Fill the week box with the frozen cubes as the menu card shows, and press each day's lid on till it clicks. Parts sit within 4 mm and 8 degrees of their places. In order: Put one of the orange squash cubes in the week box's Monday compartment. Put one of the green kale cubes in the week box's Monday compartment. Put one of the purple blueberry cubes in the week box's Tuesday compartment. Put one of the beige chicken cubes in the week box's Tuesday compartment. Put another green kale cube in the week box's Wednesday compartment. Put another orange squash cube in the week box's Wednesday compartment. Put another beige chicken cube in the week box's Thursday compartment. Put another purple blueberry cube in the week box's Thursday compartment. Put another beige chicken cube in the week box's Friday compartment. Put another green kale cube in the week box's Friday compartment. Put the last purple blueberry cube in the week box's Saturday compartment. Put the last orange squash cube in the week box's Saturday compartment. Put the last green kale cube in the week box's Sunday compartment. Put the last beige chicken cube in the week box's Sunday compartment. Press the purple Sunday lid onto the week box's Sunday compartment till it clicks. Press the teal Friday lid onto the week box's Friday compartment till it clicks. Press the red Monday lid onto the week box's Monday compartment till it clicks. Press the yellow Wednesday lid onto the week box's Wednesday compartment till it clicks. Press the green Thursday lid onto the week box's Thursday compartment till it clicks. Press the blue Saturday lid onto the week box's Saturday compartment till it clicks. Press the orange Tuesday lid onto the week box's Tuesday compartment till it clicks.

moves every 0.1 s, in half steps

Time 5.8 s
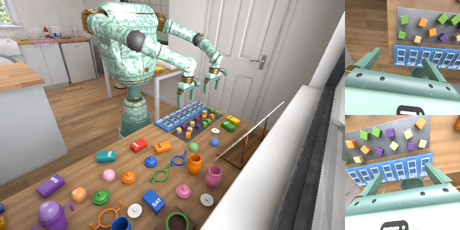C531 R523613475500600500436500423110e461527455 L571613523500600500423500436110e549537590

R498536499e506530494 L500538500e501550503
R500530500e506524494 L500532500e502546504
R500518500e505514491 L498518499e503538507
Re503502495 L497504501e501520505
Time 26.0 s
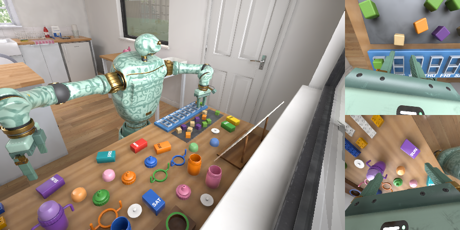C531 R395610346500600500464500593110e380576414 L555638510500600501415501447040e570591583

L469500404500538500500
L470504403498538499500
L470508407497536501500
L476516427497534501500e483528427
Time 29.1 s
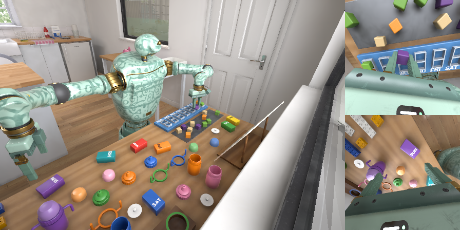C531 R395610346500600500464500593110e380576414 L546634503501600499410500457027e571589573

L493500596502462501500
L494502592502462501500
L494506576502464501500
L496508553502470501500
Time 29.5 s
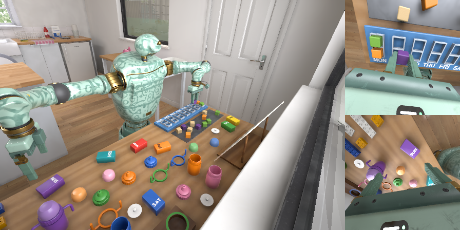C531 R395610347500600500464500593110e380576414 L544635524501600500428500431027e569586592

L499506529502482501500
hold
hold
hold
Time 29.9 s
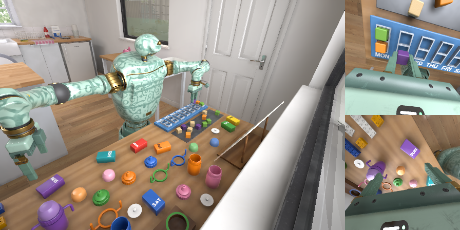C531 R395610346500600500464500593110e380576414 L544636527500600500433500426027e568586596

L500518500
L500536500
L500540500
L500532500498500499513
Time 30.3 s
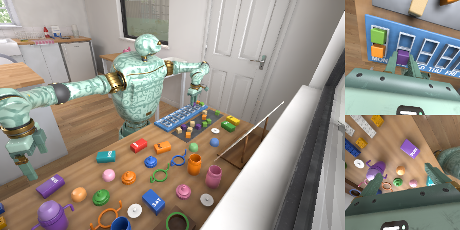C531 R395610346500600500464500593110e380576414 L544643527500600501433501426027e568590595

L500518500
L500506500
hold
L500496500
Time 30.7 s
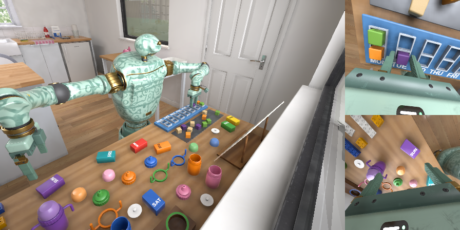C531 R395610346500600500464500593110e380576414 L544645527500600500433500426040e568591596

L500478500
L506460494500502500500
L530466469500504500500
L557482441500506500500
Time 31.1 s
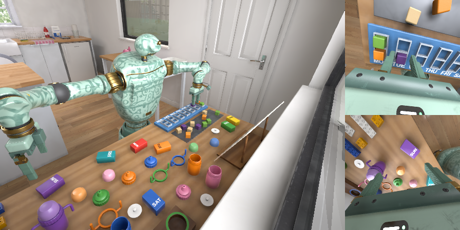C531 R395610347500600500464500593110e380576414 L549638522500600500432500427040e568588594

L569496427500508500500
L567506431500510500500e507518441
L553516448500508500500e504526455
L535524465498506499500
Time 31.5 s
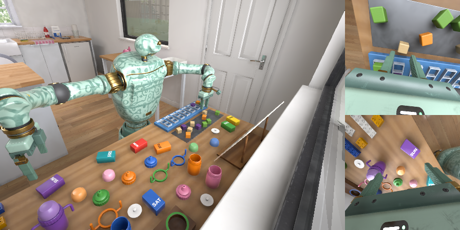C531 R395610346500600500464500593110e380576414 L562640510499600501428500431040e570591582

L518518483499504497500
hold
hold
hold
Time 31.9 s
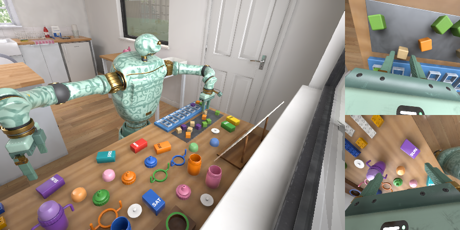C531 R395610346500600500464500593110e380576414 L563642508501600501427501432040e570593580

L499512502
L499524502500502500500
L499528502
L499526502
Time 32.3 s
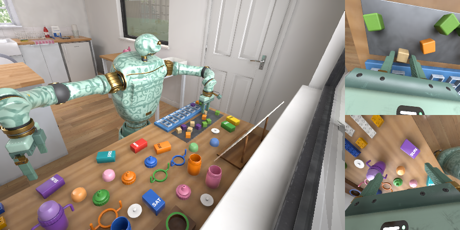C531 R395610346500600500464500593110e380576414 L563647508500600501426501433040e570595580

L499514502
L500504500
hold
L499500502500500500482
L499498502
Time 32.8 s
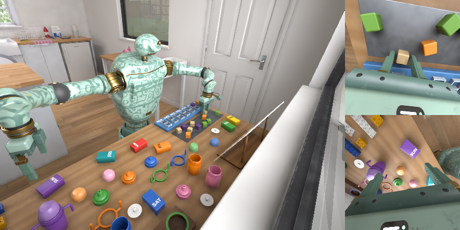C531 R395610346500600500464500593110e380576414 L563648508500600501426501433028e570597580

hold
hold
L498496499
L498482499498500499493
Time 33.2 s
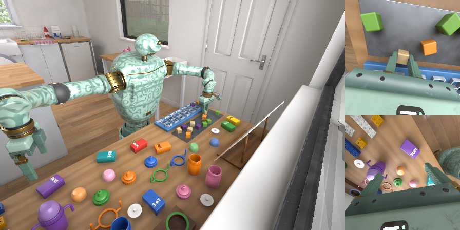C531 R395610346500600500464500593110e380576414 L563648508501600501426501433027e570596580

L498462503500500500504
L490442513500496500500
L478432524500494500500
L460452543500492500500
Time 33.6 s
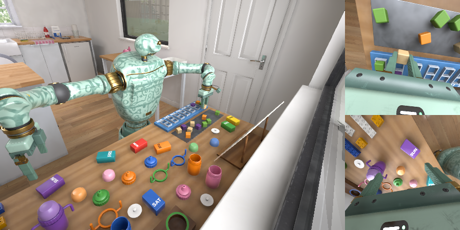C531 R395610346500600500464500593110e380576414 L561637511501600500428501431027e570589582

L447480557502490501500
L454500554501490503500
L468508537501492503500
L481508519
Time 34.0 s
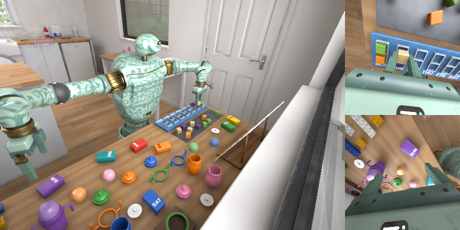C531 R395610347500600500464500593110e380576414 L551636521500600500433500426027e569587591

L494502506500498500500
L499500502
hold
L500502500
L500516500
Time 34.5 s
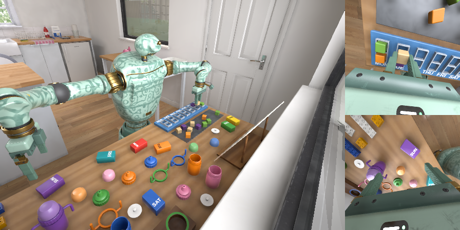C531 R395610346500600500464500593110e380576414 L551636521500600500433500426027e569587591

L499534502
L499540502
L499534502500500500513
L499518502
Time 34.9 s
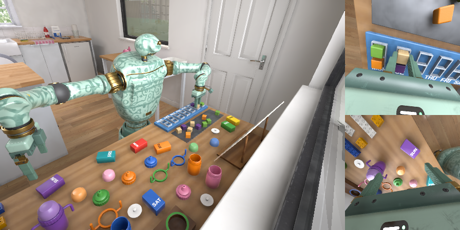C531 R395610346500600500464500593110e380576414 L551643521500600500433500426027e569591592

hold
L500500500
hold
hold
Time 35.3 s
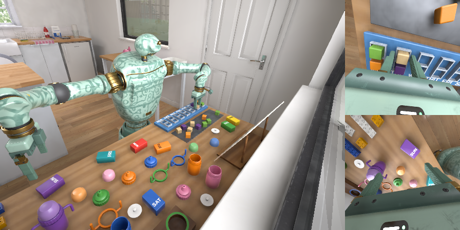C531 R395610346500600500464500593110e380576414 L551645521500600500433500426040e569592592

L500494500
L502476501
L511460497500498500500
L542466485500492500500
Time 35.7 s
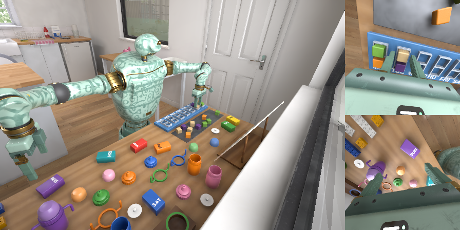C531 R395610346500600500464500593110e380576414 L552640521500600500433500425040e569589592

L575482473500486500500
L592494467500484500500
L597498467500484500500e505510473
L595502466500482500500e505514465
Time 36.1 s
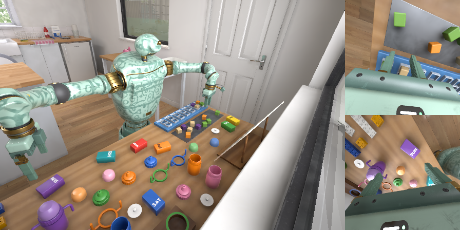C531 R395610346500600500464500593110e380576414 L570638515500600501442500418040e570589587

L591508469499482497500
L571518475499484497500
L547524484499486497500
L523516493
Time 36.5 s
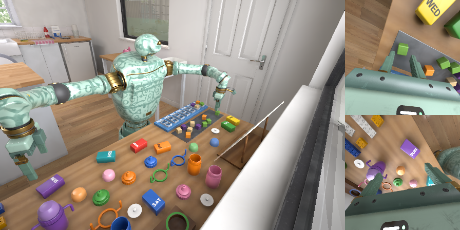C531 R395610346500600500464500593110e380576414 L586641510500600501453501412040e570592580

L508506498
L500500500
hold
L499502502500498500500
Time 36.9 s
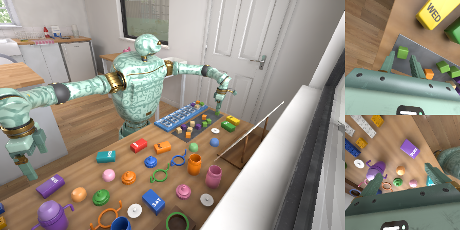C531 R395610346500600500464500593110e380576414 L587642509500600500453501412040e570592580

L500512500
L500524500
L500528500
L499524502
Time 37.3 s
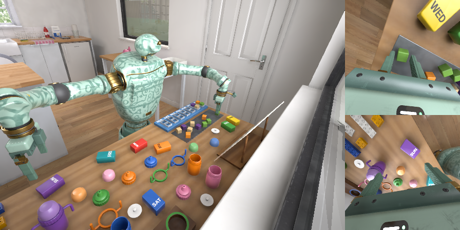C531 R395610346500600500464500593110e380576414 L587646509500600501454501411040e570594580

L499514502
hold
hold
L500498500500500500482
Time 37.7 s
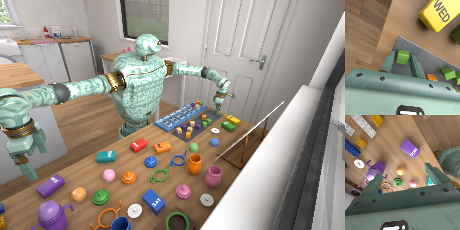C531 R395610346500600500464500593110e380576414 L587648509500600501454501411040e570595580

hold
hold
hold
L499494502
L499472502498500499493
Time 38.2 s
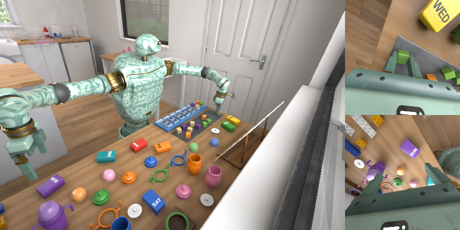C531 R395610346500600500464500593110e380576414 L587648509500600501454501411027e570595580

L492446502498500499504
L461438507500504500500
L427444509502510501500
L403464514502514501500
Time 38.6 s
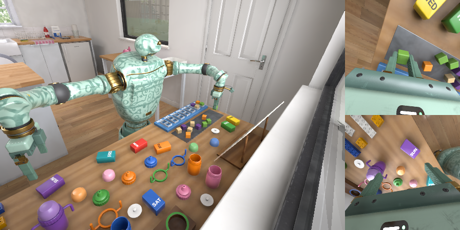C531 R395610346500600500464500593110e380576414 L579636510501600500451500413027e570589582

L391484518502514501500
L386496518501514503500
L386500518501516503500
L385500517501516503500
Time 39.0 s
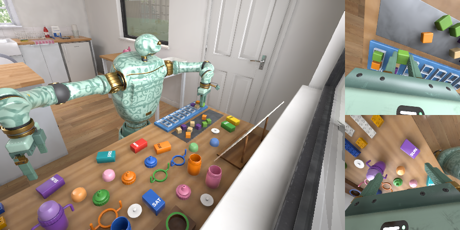C531 R395610346500600500464500593110e380576414 L555634513501600500442501419027e570586584

L387502516501514503500
L406506513502514501500
L430508511502512501500e503506476
L461506507e503510488
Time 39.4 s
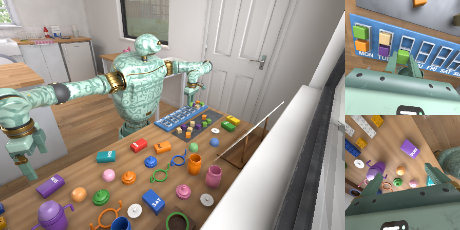C531 R395610346500600500464500593110e380576414 L535635515501600500434501425027e570584579

L486504503499502502500e499502495
L497500501
hold
L499502502
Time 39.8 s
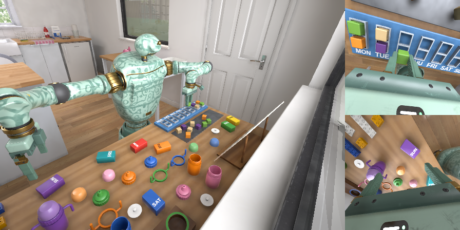C531 R395610346500600500464500593110e380576414 L534636516500600500433500426027e570584578

L499516502
L499532502
L500538500
L500534500500502500513
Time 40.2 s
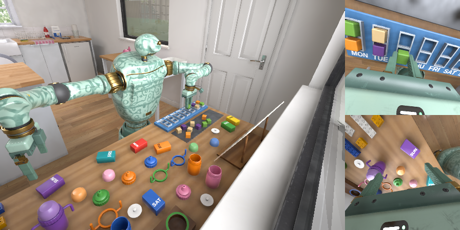C531 R395610346500600500464500593110e380576414 L534642516500600500433500426027e570588578

L499520502
hold
hold
L500496500
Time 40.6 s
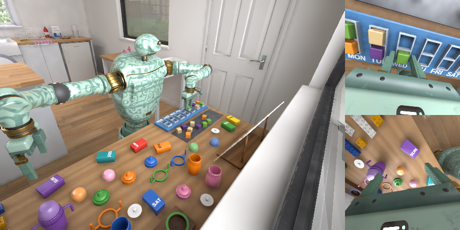C531 R395610346500600500464500593110e380576414 L534644516500600500433500426040e570590578

L501478498
L506462494500496500500
L528466473500488500500
L554480449500478500500e500494477
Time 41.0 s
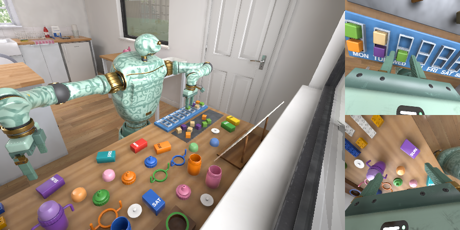C531 R395610347500600500464500593110e380576414 L536638513500600500436500423040e570586577

L568492438500472500500e500504469
L572498436500470500500
L572504436498470499500
L568510438498470499500
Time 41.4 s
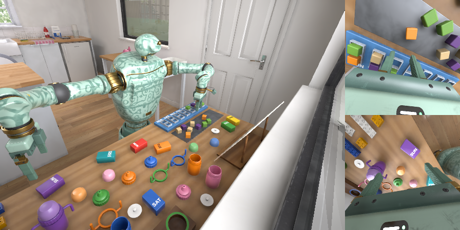C531 R395610346500600500464500593110e380576414 L552638500500600501454500411040e570587570

L552518452498472499500
L535524470499476497500
L517516487499486497500
L505506496
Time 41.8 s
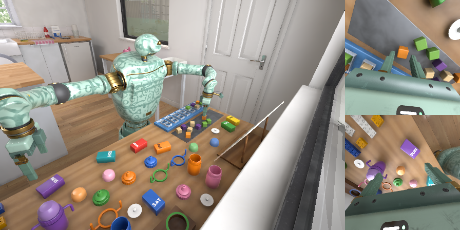C531 R395610346500600500464500593110e380576414 L560642493500600501468501405040e570588564

L500500500
hold
L499502502
L499512502
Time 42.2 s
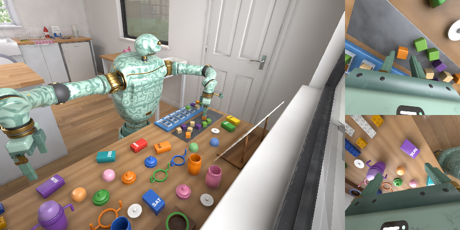C531 R395610346500600500464500593110e380576414 L560643492501600500469501405040e570589564

L499524502
L501528503
L501526503
L500514500
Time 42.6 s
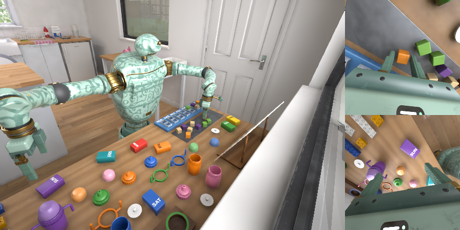C531 R395610346500600500464500593110e380576414 L560648493500600501469501405040e570592564

hold
hold
L499500502500500500482
hold
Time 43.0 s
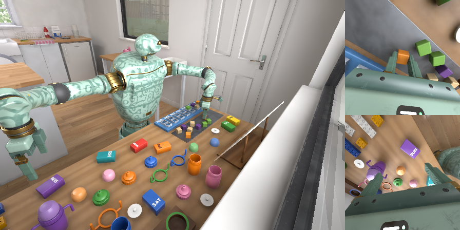C531 R395610346500600500464500593110e380576414 L560648492501600500469501405027e570592564

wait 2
L499496502500500500493
L499480502500500500504
L498462503500502500500
L488444512500508500500
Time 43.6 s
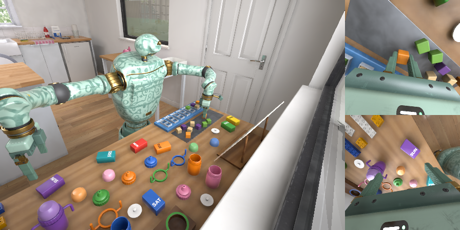C531 R395610346500600500464500593110e380576414 L560644493501600500469501405027e570590565

L475436522500516500500e502470515
L457452537500524500500
L443476552500530500500
L437492558502532501500
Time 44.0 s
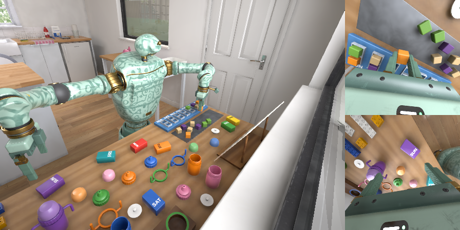C531 R395610346500600500464500593110e380576414 L553635498501600500456500410027e570585570

L438498556502532501500
L452504545502530501500
L468508530501526503500
L483508516501516503500
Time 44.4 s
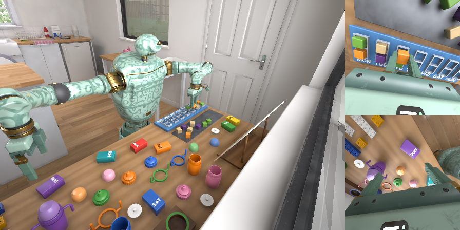C531 R395610346500600500464500593110e380576414 L541635509501600500435500424027e571585576

L494502506
hold
hold
L500518500
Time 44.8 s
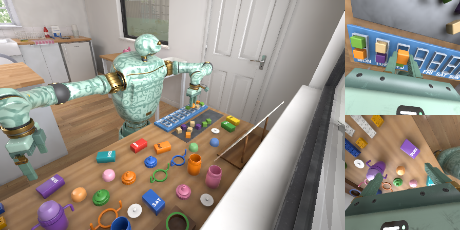C531 R395610346500600500464500593110e380576414 L540636510500600500433500426027e571586576

L498536499
L497540501
L499534502500500500510
L499518502
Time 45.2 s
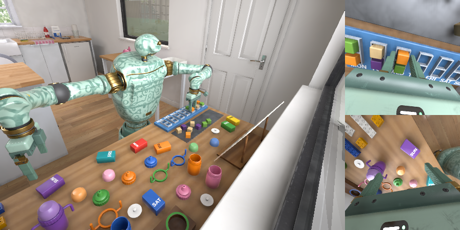C531 R395610346500600500464500593110e380576414 L540644510500600500433500426037e571591576

L500506500
hold
L500494500
L499476497e500492496
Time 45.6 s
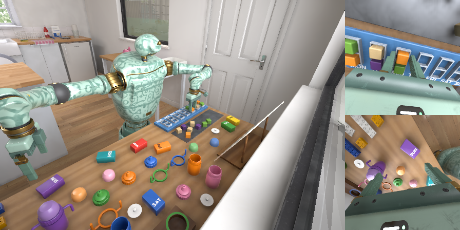C531 R395610346500600500464500593110e380576414 L540644510500600500433500426037e571591576

L497460489500496500500
L495466462500484500500
L494480433500472500500
L492494420500464500500
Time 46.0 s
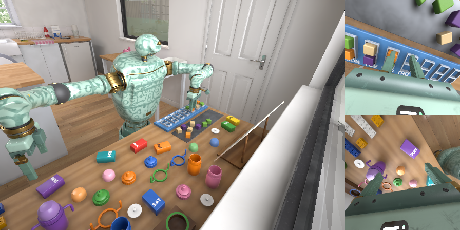C531 R395610346500600500464500593110e380576414 L540638499500600501445500417037e570586567

L493498419498462499500
L493500419498462499500
L491500418500462500500
L493506419500460500500e473500428
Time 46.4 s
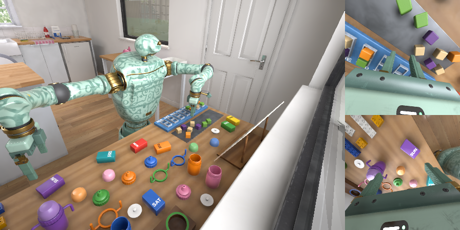C531 R395610346500600500464500593110e380576414 L538638482500600501471501404037e566583550

L493512423498462499500
L494518445498466499500
L496520467498470499500
L499514486497482501500
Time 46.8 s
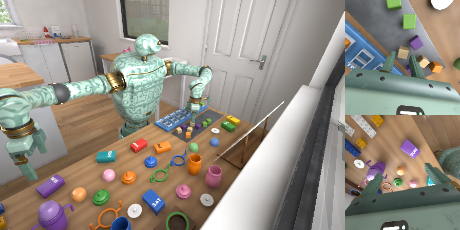C531 R395610346500600500464500593110e380576414 L537642471500600501495501400037e562584539

hold
L499500502498500499500
hold
hold
